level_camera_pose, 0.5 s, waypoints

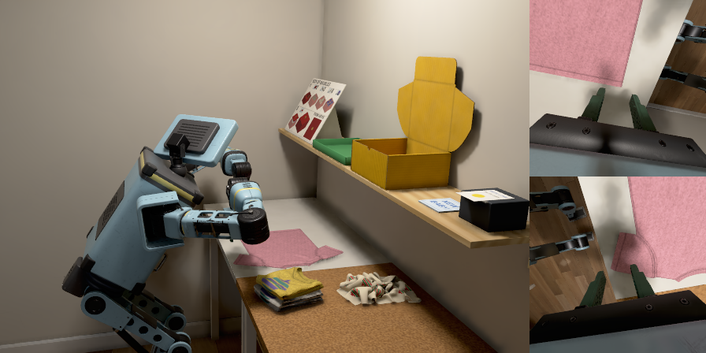R -93 739 1859, 0 100 -1, 97 0 25, 44. L -95 739 2126, -1 100 1, -97 0 -24, 44. Base. Camera 1636, 0 25 97, 100 -1 0
R477685715500600499597500525044 L476685781499600501403500476044 B500500500

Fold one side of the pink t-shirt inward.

R476705713500600500597500525044 L475705779500600500403500476044
